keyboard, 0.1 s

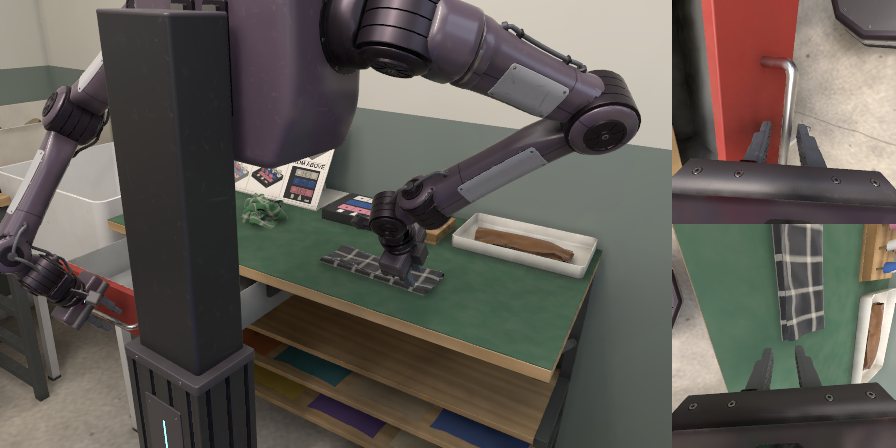R 168 513 989, 32 81 49, 44 -59 68, 27. L -491 671 1049, 33 79 52, -41 62 -67, 32. Base. Camera 1404, 1 38 92, 100 -2 0

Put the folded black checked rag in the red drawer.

L> a3 r10 s5 z3
